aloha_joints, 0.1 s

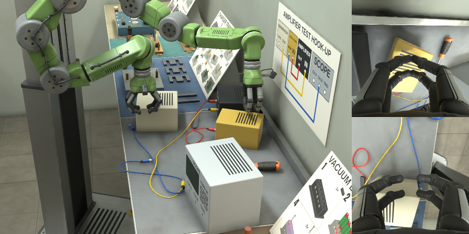R joints -32 -46 52 104 126 139 -47, 279 -74 115, 1 1 -100, -91 -42 -1, 24, tips 18 -20 131, 18 20 131, -18 20 131, -18 -20 131. L joints -11 38 15 43 160 105 -90, 664 23 129, 10 -26 -96, 36 -89 28, 0, tips 18 8 142, 18 -4 143, -18 -5 142, -18 7 142. Torso joints 794. Base. Camera 806 -1637 1014, -22 84 -49, 97 25 0
[-0.192, 0.667, 0.254, 0.754, 2.800, 1.840, -1.573, 0.00, 0.018, 0.008, 0.142, 0.018, -0.004, 0.143, -0.018, -0.005, 0.142, -0.018, 0.007, 0.142, -0.561, -0.808, 0.904, 1.811, 2.205, 2.435, -0.813, 0.19, 0.018, -0.020, 0.131, 0.018, 0.020, 0.131, -0.018, 0.020, 0.131, -0.018, -0.020, 0.131, 0.794, 0.000, 0.000, 0.000]

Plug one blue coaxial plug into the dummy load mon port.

[-0.196, 0.676, 0.241, 0.748, 2.817, 1.812, -1.558, 0.04, 0.018, 0.012, 0.144, 0.018, -0.009, 0.146, -0.018, -0.010, 0.145, -0.018, 0.011, 0.145, -0.554, -0.825, 0.757, 1.859, 2.335, 2.251, -0.815, 0.19, 0.018, -0.020, 0.131, 0.018, 0.020, 0.131, -0.018, 0.020, 0.131, -0.018, -0.020, 0.131, 0.794, 0.000, 0.000, 0.000]
